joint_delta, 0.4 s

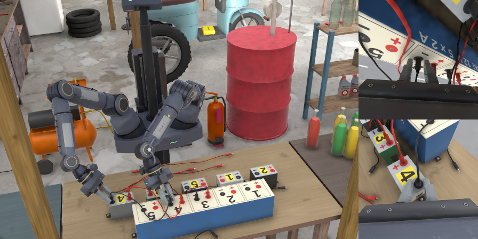R joints 41 40 16 94 28 42 -115, 523 -292 110, 36 62 -70, 87 -50 0, 24. L joints -31 71 5 58 -63 62 95, 640 -56 142, 50 29 -82, -50 86 0, 24. Torso joints 548. Base. Camera 1856 -227 1282, -83 16 -53, 22 97 -5

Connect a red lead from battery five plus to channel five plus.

R504483496502496516506500 L493481507513509515484500 B500500500
